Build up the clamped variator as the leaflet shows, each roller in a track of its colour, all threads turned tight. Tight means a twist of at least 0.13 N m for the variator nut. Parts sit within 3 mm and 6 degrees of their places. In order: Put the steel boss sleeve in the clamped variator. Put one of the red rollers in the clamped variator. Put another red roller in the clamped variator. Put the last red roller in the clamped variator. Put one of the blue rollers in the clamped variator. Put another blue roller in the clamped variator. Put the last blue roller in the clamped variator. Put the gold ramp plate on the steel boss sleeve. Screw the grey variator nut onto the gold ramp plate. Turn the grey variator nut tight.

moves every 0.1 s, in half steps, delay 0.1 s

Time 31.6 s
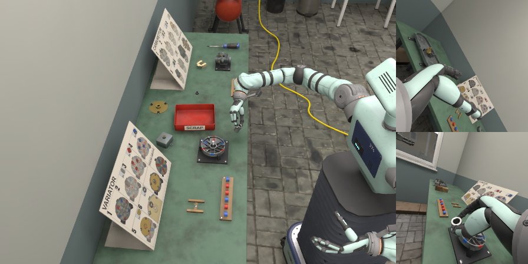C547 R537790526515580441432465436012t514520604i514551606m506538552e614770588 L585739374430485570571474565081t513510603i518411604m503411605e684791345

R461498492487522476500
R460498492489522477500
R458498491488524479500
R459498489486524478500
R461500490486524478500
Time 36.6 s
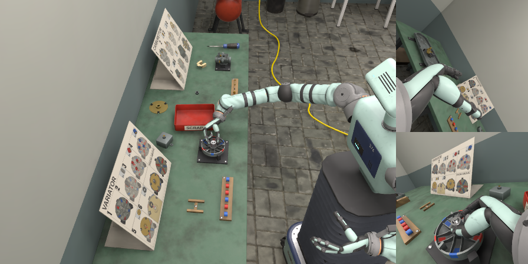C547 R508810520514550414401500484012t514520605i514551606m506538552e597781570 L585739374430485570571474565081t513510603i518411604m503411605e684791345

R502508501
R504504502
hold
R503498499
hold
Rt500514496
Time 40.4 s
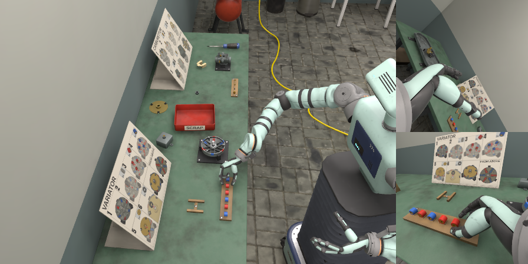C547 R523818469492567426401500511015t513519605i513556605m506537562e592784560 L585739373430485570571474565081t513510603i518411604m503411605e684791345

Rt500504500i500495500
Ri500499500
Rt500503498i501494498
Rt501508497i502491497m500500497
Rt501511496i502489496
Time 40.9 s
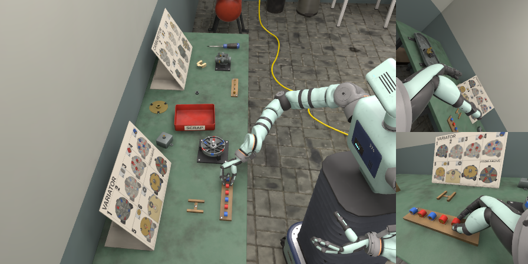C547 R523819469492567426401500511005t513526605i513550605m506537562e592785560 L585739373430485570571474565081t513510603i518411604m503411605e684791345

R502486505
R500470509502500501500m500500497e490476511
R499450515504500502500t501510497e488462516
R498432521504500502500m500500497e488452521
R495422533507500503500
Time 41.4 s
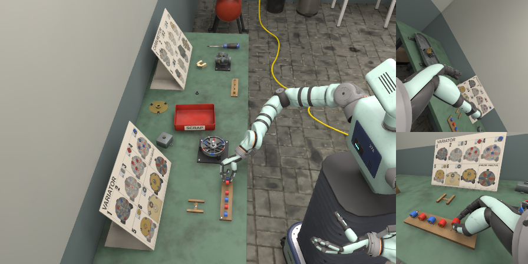C547 R522813471491568427401499511003t513527604i514549605m506537558e591780562 L585739373430485570571474565081t513510603i518411604m503411605e684791345

R491422551512502503500m500500497
R486436569515502505500
R484460583517502506500
R481480593517502506500m500500498
R481490598518502509500
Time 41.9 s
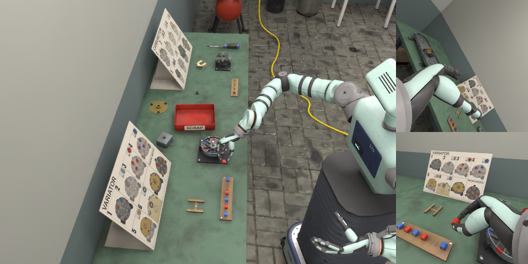C547 R519796487487576436401493513003t513527604i514549605m506537555e592764573 L585739373430485570571474565081t513510603i518411604m503411605e684791345

R482496596518502509500
R482498596519502507500
R482500591519502507500
R482506587519502507500e520476519
R487520573517502506500e517488515
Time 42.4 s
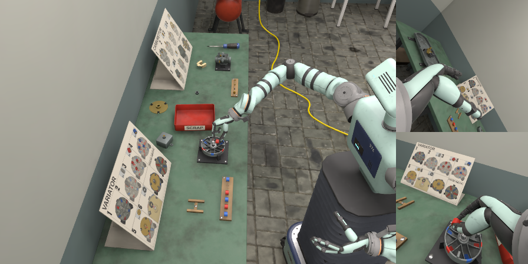C547 R513796514480584450402484512003t513527604i514549605m506537553e600755582 L585739374430485570571474565081t513510603i518411604m503411605e684791345

R492538549513502506500e510508507
R496546527511502505500
R499542511507502503500
R503530504504502502500
hold
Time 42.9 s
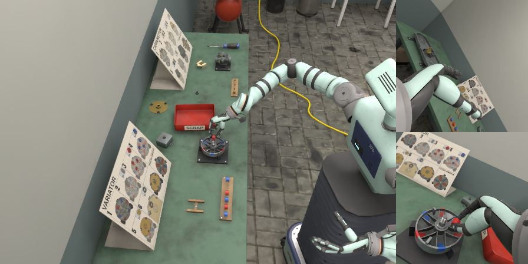C547 R510806527475588461403478511003t513527604i514549605m506537553e603757584 L585739374430485570571474565081t513510603i518411604m503411605e684791345

R503498499502500501500
hold
hold
R501502498
R501508498
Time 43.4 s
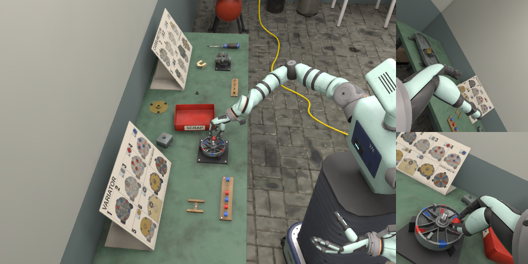C547 R510808527474589462403477511003t513527604i514549605m506537553e603758584 L585739374430485570571474565081t513510603i518411604m503411605e684791345

R504508500
R509508500
R503508499497500488500
R495508502497500474500
R493504501499500475500
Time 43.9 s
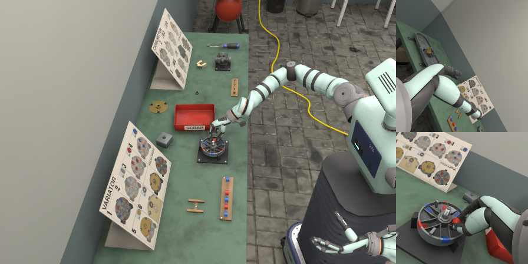C547 R510811527478589461402481512003t513527604i514549605m506537553e602759583 L585738374430485570571474565081t513510603i518411604m503411605e684791345

R496500500498500481500
R500498500499500488500
hold
R501498503
hold
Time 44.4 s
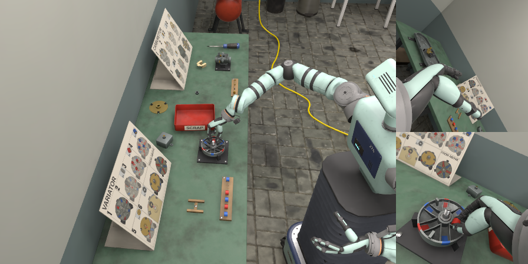C547 R510812526492591460401496512003t513527604i514548605m506537553e597756580 L585739373430485570571474565081t513510603i518411604m503411605e684791345

Rt502508498i501493497
Rt500503499i500498499
R501500503t500499500i500501500
Rt500499500i500502500
R501496503t500499500i500503500
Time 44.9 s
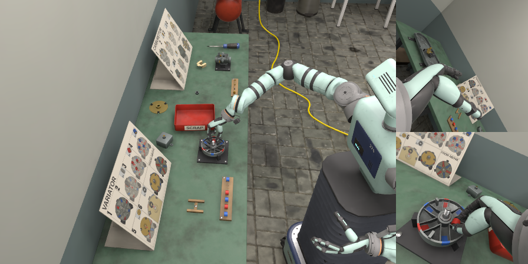C547 R510812526492591460401496512005t513525604i514549605m506537553e597756580 L585739373430485570571474565081t513510603i518411604m503411605e684791345

R501490503t500498500i499504500
R501480503t500495500i499509501m500500501
R502464501496500500500t500489500i499516500m500499505
R504450495490500502500t500485500i499518500m500500505
R510440476484500501500t500486500i500515500m500500505
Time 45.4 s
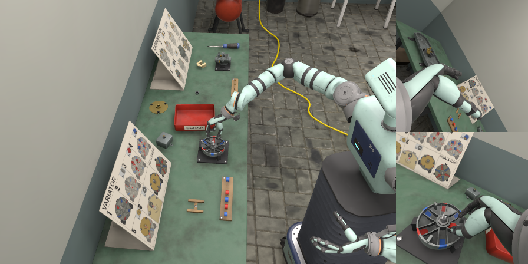C547 R509807527492590458401496512018t513518604i513561605m506536556e598754581 L585739374430485570571474565081t513510603i518411604m503411605e684791345

R513442451478498500500t500491500i500508500m499500505
R518462426475498501500
R520482408472498502500
R522496400472498502500
R524500400472498502500m500500501e479540474
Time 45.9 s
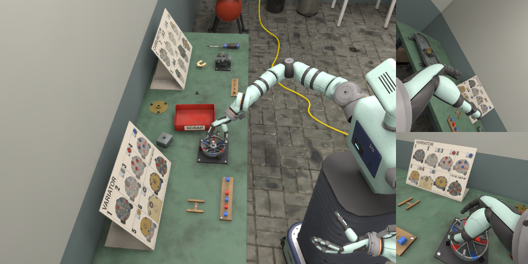C547 R513797508491579439401498512035t513506605i513572605m505536562e597753580 L585739373430485570571474565081t513510603i518411604m503411605e684791345

R524502400472498502500e481546471
R525508403475498501500
R524520405477500502500
R520536412479500501500
R516550430484500501500
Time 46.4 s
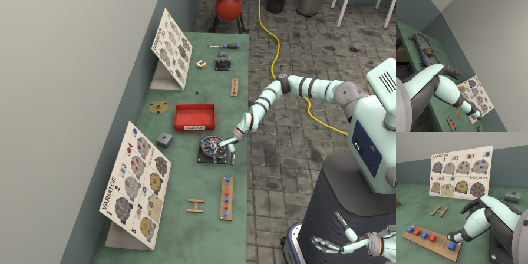C547 R520800480491562422401499511035t513506604i513572605m505536562e592768571 L585739373430485570571474565081t513510603i518411604m503411605e684791345

R514556449488500501500
R512550461490500502500
R510542469
R505524485497500501500
hold
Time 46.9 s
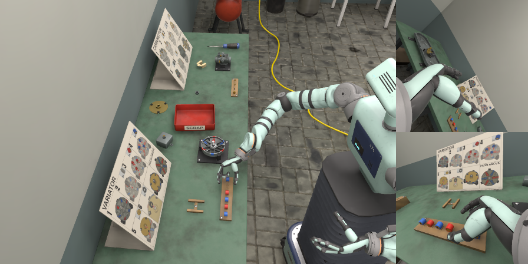C547 R522814467491555417401500510035t513506604i513572605m505536562e594787560 L585739373430485570571474565081t513510603i518411604m503411605e684791345

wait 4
R503496504
hold
hold
hold
R500506487500498500500t500505500i500494500
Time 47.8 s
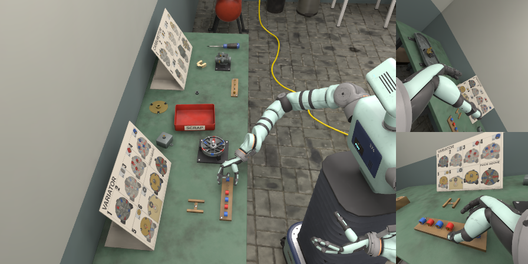C547 R522814467491555417401500510035t513506604i513572605m505536562e594787560 L585739373430485570571474565081t513510603i518411604m503411605e684791345

R500516473t500511500i500488500
R499518475t500512500i500488500
R500516482t500511500i500488500
R502508492t500510500i500488500
Rt500510500i500488500
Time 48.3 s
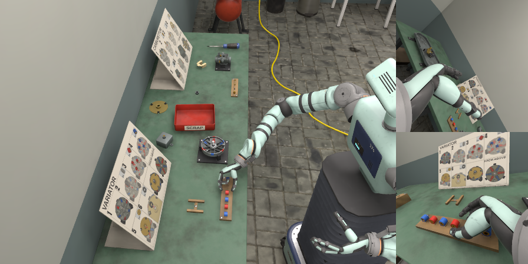C547 R522818462492555417400500509018t513517605i513560605m505536562e593791555 L585739373430485570571474565081t513510603i518411604m503411605e684791345

Rt500510500i500495500
Rt500504500i500495500
Rt500500499i500498500
Rt500503499i501493498m500500499
Rt501508497i502490496m500500497
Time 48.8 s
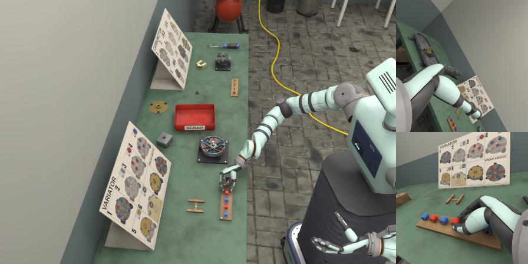C547 R522819461492555417400500509005t513526605i513550606m505536562e594791555 L585739373430485570571474565081t513510603i518411604m503411605e684791345

R501494503t501511497i502489496
R501480507502496501500m500500497
R499462511503494504500t501512497m500500497
R499440515506492505500e476444526
R498426523510488507500m500500497e472422535
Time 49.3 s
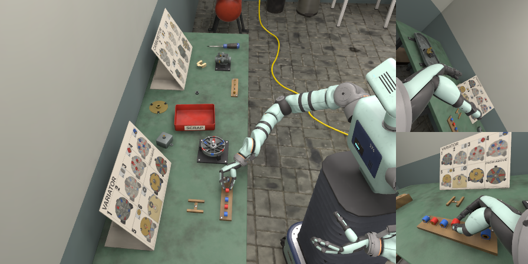C547 R522815462493555417400498507004t513526604i514548605m505537559e592788557 L585739373430485570571474565081t513510603i518411604m503411605e684791345

R495424538513482511500e475404541
R494430548515478514500e482388542
R493448555518474513500t502510497i502489496m500500498e489384537
R494466559520474514500e492384525
R493480556517476515500e496394513
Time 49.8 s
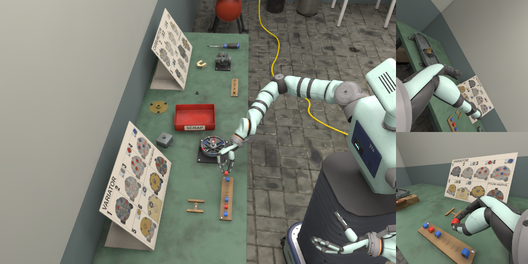C547 R520798473501566425401488489003t513527604i514548605m505537556e587762567 L585739373430485570571474565081t513510603i518411604m503411605e684791345

R492488554516480512500m500501498e502434510
R491490551516482512500
R494494553518478513500
R495494560517474515500
R496496563517472515500
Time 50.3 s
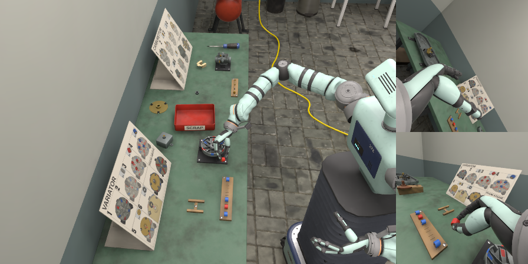C547 R517795488505578437408479466004t513527604i514548605m505538553e589751573 L585739373430485570571474565081t513510603i518411604m503411605e684791345

R494496562519474516500
R494498559519474516500
R493502556519474516500
R493508555521474517500
R496516549519476516500
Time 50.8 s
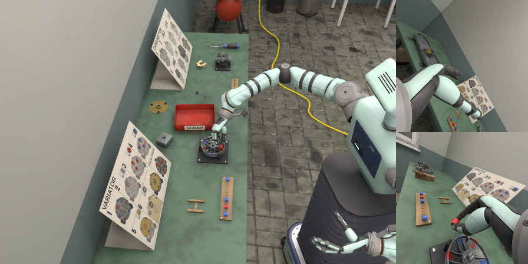C547 R515796506506588454424474440004t513527604i514548605m505538553e593758576 L585739373430485570571474565081t513510603i518411604m503411605e684791345

R498530537517478515500
R498540523516480512500
R501542512512486508500e491514487
R503532504508492506500
R502514501
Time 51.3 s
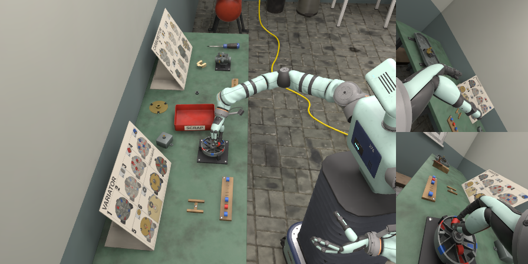C547 R514806515503595468441476423004t513527604i514548605m505538553e592762574 L585739374430485570571474565081t513510603i518411604m503411605e684791345

hold
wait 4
R503496499
hold
hold
R503502499
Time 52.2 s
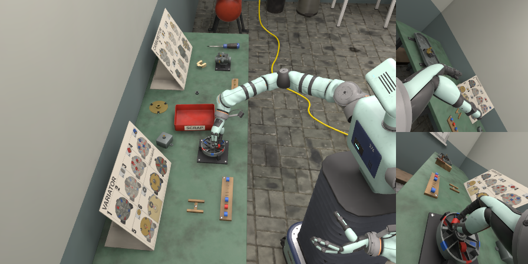C547 R514808515502595470442477422004t513527604i514548605m505538553e592763574 L585739374430485570571474565081t513510603i518411604m503411605e684791345

R503506499
R504508502t503511496i501490496
R506508505501498498500
R503508499511498492500
R497508492520500485500
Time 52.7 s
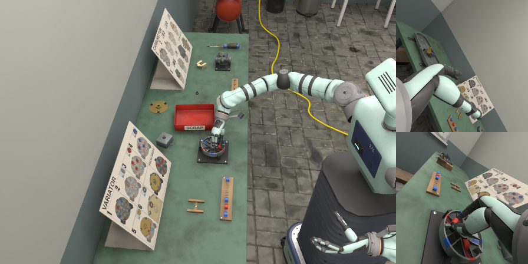C547 R515810516503596471443478421003t514527604i514549605m505538553e592764573 L585739374430485570571474565081t513510603i518411604m503411605e684791345

R497506492520500485500t501509497
R498502495517500488500
hold
hold
R502498501t500508498i501492498
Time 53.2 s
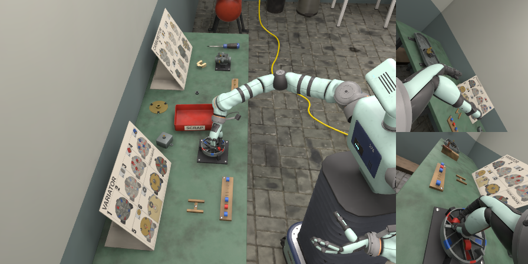C547 R514812514513598485441495419004t515527604i514548605m505538553e587760568 L585739373430485570571474565081t513510603i518411604m503411605e684791345

Rt500503499i500497499
Rt500499500i500501500
R502494501t500498500
R502488501t500498500i500502500
R502478501500502500500t500498500i500502500
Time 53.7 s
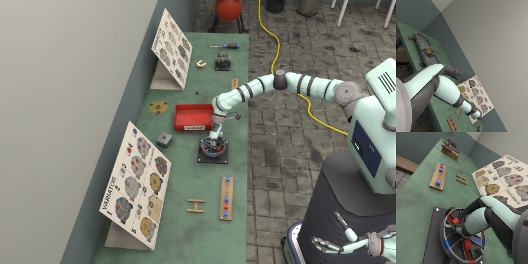C547 R514812514513598485441495419007t514525604i514550605m505538553e587760568 L585739373430485570571474565081t513510603i518411604m503411605e684791345

R502464501496508498500t500495500i500507500m500500501
R503450499491514496500t499489500i499513500m500501503
R503444488487522494500t499484500i499517500m500499505
R505448471484526492500t499486500i500516500m500499503
R508462453480528490500i500510500m500499506
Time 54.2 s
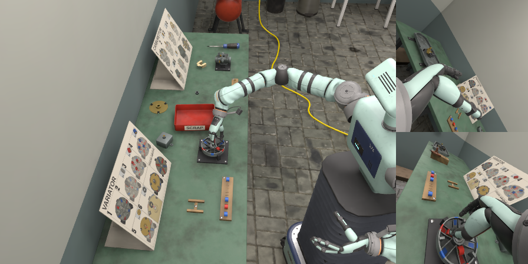C547 R514800512514596476431492428026t513512604i513565606m505537557e588755571 L585739374430485570571474565081t513510603i518411604m503411605e684791345

R509480440481530489500
R509490431480532490500m500500504e494486495
R511494427480532490500m500500502
R511498427482530491500
R512500426482530491500
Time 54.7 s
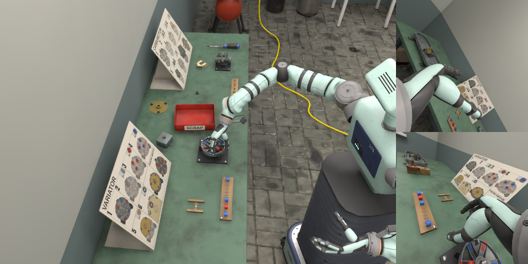C547 R516797493513588455412490454036t513506604i513572606m505537562e588751571 L585739373430485570571474565081t513510603i518411604m503411605e684791345

R512500426480532490500
R512498426480532490500
R513502424480530490500
R512508421482532491500
R512518421482532491500
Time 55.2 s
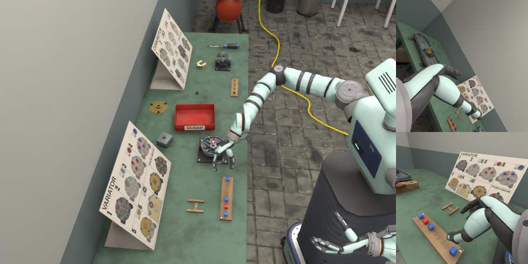C547 R519798471505578438402493483036t513506604i513572606m505537562e582749563 L585739373430485570571474565081t513510603i518411604m503411605e684791345

R511530423481530493500
R508542433485526495500
R507550445488520497500
R508550457491514496500
R506542470495512497500
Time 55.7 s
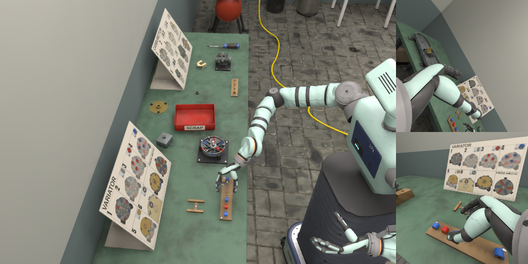C547 R521808452495568427400499506036t513506604i513572606m505537562e580770550 L585739373430485570571474565081t513510603i518411604m503411605e684791345

R503524486
hold
hold
hold
hold
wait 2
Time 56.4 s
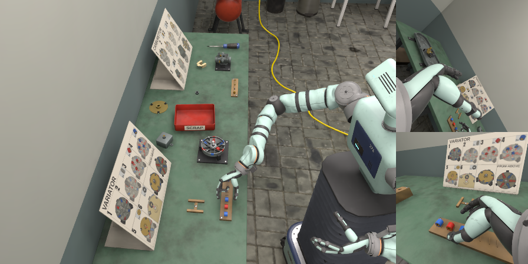C547 R521813448492568427401500510036t513506604i513572606m505537562e581777545 L585739373430485570571474565081t513510603i518411604m503411605e684791345

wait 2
R500508491498498499500t500507500i500495500
R498520481t500512500i500490500
R498522481t500513500i500489500
R500518487t500511500i500488500
R503508493t500509500i500487500
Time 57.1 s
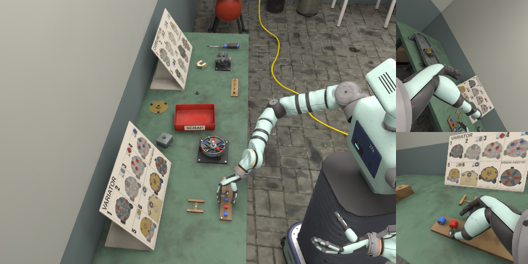C547 R520817445493567426400500509022t513515604i513564606m505537562e581780541 L585739373430485570571474565081t513510603i518411604m503411605e684791345

Rt499509500i500487500
Rt499509500i500493499
Rt500501500i501496499
R501498503t501503499i501493498m500500499
Rt501507498i502489497m500500497
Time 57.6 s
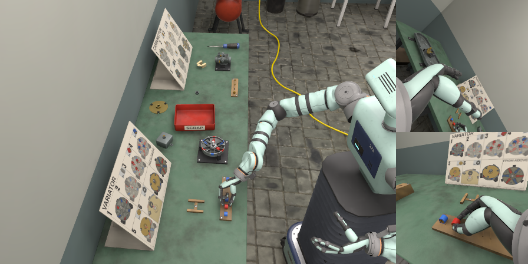C547 R520818444493567426400500509005t512526605i513550605m505537562e581781540 L585739373430485570571474565081t513510603i518411604m503411605e684791345

Rt501510497i502489497
R501494503t501511497m500500497
R500478509500504500500i501490497m500500497e496484505
R499458515503508499500t501511497
R498438523507510499500m500500497
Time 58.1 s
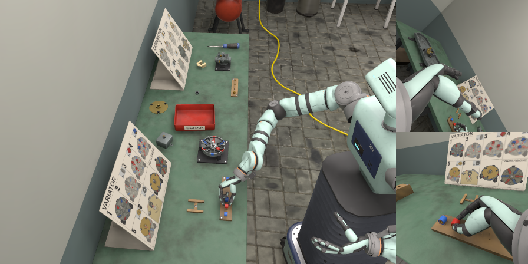C547 R520817445492567426401500511004t513526604i514548605m505537559e581779540 L585739373430485570571474565081t513510603i518411604m503411605e684791345

R495424533510514498500
R492420549513522495500
R490430562517528493500m500500498e488444521
R487450572519530494500e490450520
R484470579521530494500
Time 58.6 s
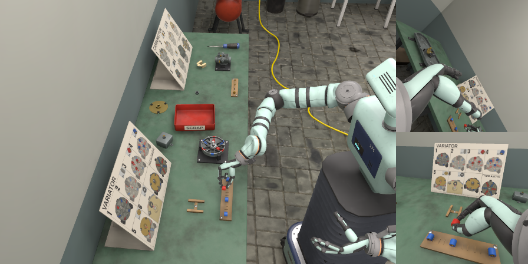C547 R517799456483575436404502528004t513526604i513548606m505537556e578767546 L585739373430485570571474565081t513510603i518411604m503411605e684791345

R483484581521532494500m500501498
R482492582521532494500
R482496582521532493500
R484496583521532493500
R484496583521532494500e497478505
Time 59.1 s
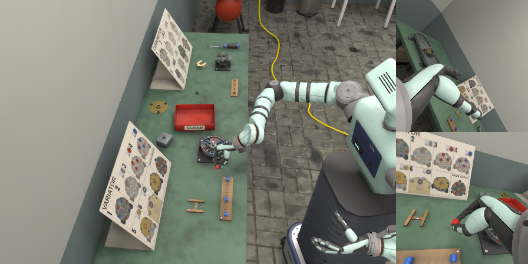C547 R512795479471586458417499555004t513526604i513548606m505538553e578761551 L585739373430485570571474565081t513510603i518411604m503411605e684791345

R482496582521532494500
R480496582523532493500
R483498581521532493500
R485504577521534494500
R483512572521532494500
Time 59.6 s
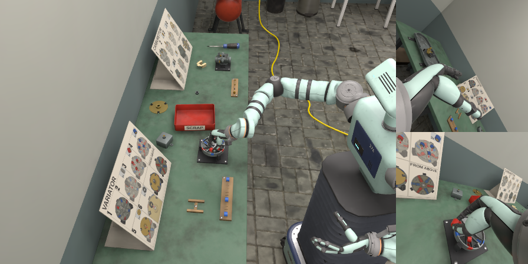C547 R507795502468594485436490576004t513526604i513548606m505538553e578756553 L585739373430485570571474565081t513510603i518411604m503411605e684791345

R486528556521530494500
R492542539518528495500
R497546521515522496500
R500540509510516498500
R503522504504508500500
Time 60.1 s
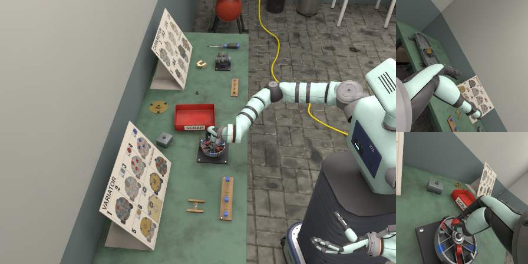C547 R503804516473596510458479588004t513526604i513548606m505538553e576760546 L585739373430485570571474565081t513510603i518411604m503411605e684791345

hold
R504498502
hold
hold
hold
R499502502502500501500
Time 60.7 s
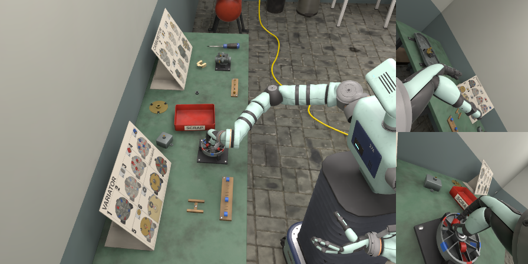C547 R503808516473595513461477589004t513526604i513548606m505538553e575762544 L585739373430485570571474565081t513510603i518411604m503411605e684791345

R500506500
R504508497
R504508495498500499500
R501508503487500494500
R499508511477500489500
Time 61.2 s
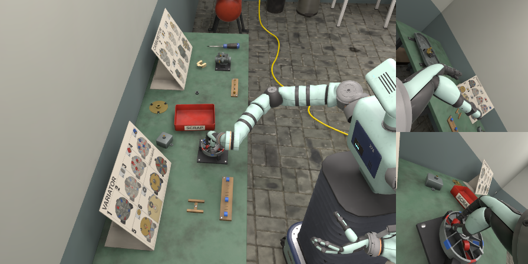C547 R503810515473595513461477589004t513526604i513548606m505538553e575763543 L585739373430485570571474565081t513510603i518411604m503411605e684791345

R499506511477500489500e504492515
R500504509481500493500e501492512
R500500504490500497500
hold
hold
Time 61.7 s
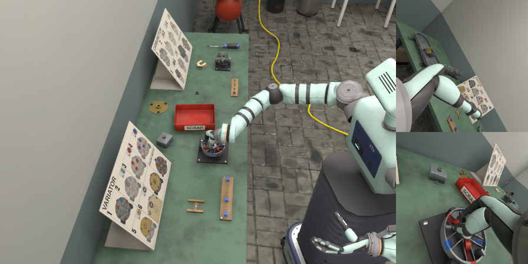C547 R503812516481598497460495591004t513526604i513548606m505538553e576762546 L585739373430485570571474565081t513510603i518411604m503411605e684791345

Rt501508498i501492497
R502500501t500503499i500497499
R502498501t500499500i500501500
R504496502i500501500
R503490504t500498500i500502500
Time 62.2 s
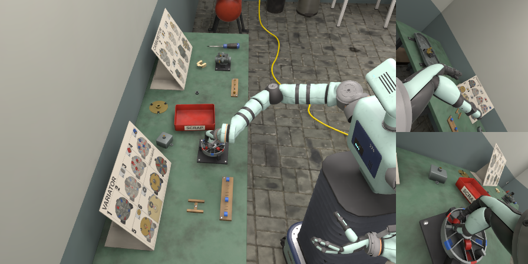C547 R503812516481598497460495591005t513525604i513549606m505538553e576762546 L585739373430485570571474565081t513510603i518411604m503411605e684791345

R501480503t500497500i500502500
R502464501495494502500t500494500i499507500m500500501
R504452502490486506500t500489500i499513499m500501503
R507450499487480509500t500485500i499517499m500499504
R512454493484476510500t500485500i500517500m500498507
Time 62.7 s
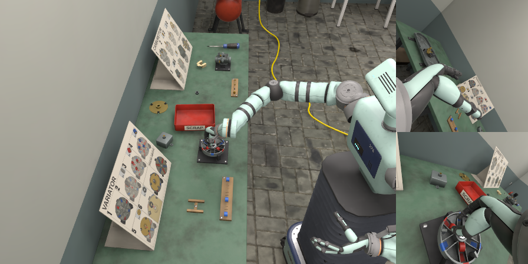C547 R503806516479597492455498589015t512519604i513556606m505538554e577759551 L585739373430485570571474565081t513510603i518411604m503411605e684791345

R516464486481474511500t500491500i500511500
R519476478479472512500t500497500m500500504
R521486475480472513500m500500503
R522492473480472513500
R522496473479472512500m500500501
